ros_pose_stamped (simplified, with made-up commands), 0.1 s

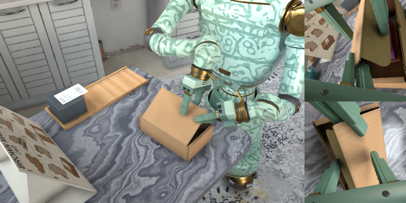R 523 84 126, 37 -1 -93, 93 -2 37, 55. L 540 138 123, 53 -77 -36, -54 2 -84, 5. Base. Camera 1082 493 752, -52 -55 -65, -70 72 -5
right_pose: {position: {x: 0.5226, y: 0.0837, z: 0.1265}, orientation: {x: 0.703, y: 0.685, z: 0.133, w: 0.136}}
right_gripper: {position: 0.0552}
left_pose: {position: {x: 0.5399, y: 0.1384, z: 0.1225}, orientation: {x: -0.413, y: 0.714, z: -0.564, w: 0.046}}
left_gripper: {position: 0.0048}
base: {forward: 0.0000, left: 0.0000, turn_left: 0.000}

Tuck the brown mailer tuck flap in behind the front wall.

right_pose: {position: {x: 0.5202, y: 0.0830, z: 0.1129}, orientation: {x: 0.700, y: 0.676, z: 0.159, w: 0.166}}
right_gripper: {position: 0.0541}
left_pose: {position: {x: 0.5312, y: 0.1363, z: 0.1145}, orientation: {x: -0.376, y: 0.708, z: -0.593, w: 0.076}}
left_gripper: {position: 0.0001}
base: {forward: 0.0000, left: -0.0001, turn_left: 0.000}
